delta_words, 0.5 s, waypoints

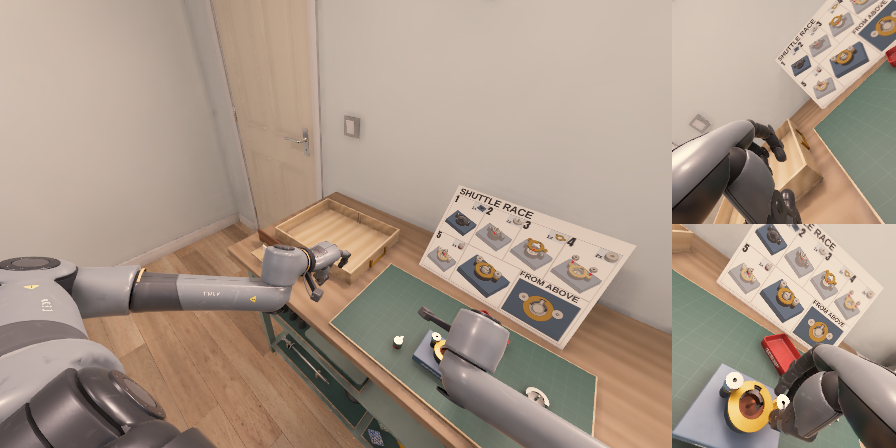R 289 564 298, -1 100 0, 80 1 60, 16, tips 17 30 124, 25 62 125, 6 62 125, -13 40 67. L -9 514 503, 12 94 33, -64 32 -69, 20, tips 17 -21 108, 26 -72 109, 6 -44 75, -13 -40 66. Camera 1440, 0 57 82, 100 0 0

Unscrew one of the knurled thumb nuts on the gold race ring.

R left 1 near 1 ccw 11 close 16t504534485i499483493m500484492r500500496 L right 0 open 1t500500500i500500500m500500500r500500500
